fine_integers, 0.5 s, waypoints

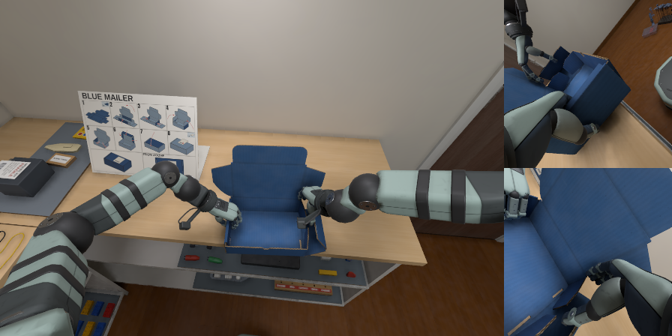R 507 -113 917, 2 1 -100, 96 29 2, 71, tips 13 -2 105, 18 81 106, 3 81 105, -11 82 102. L 471 115 839, -1 -4 -100, -4 100 -4, 4, tips 11 -31 104, 16 -48 104, 4 -47 103, -10 -48 101. Base. Head 6 49. Camera 133 8 1511, 66 7 -75, 11 -99 0
50650,-11316,91684,18655,25183,279,7097,1295,-223,10495,1792,8146,10570,342,8121,10535,-1082,8187,10209,47062,11544,83906,585,-31329,666,355,1090,-3133,10354,1642,-4756,10412,368,-4739,10339,-1038,-4762,10097,0,0,0,1054,8467

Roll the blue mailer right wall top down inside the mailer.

50174,-11367,91532,19132,24909,160,7682,1214,-580,10468,1812,8430,10534,345,8385,10533,-1082,8488,10209,47078,11562,83925,598,-31330,681,0,1390,-5633,9154,1650,-3516,9844,409,-3825,9845,-967,-4477,9965,-1,3,3,1053,8467
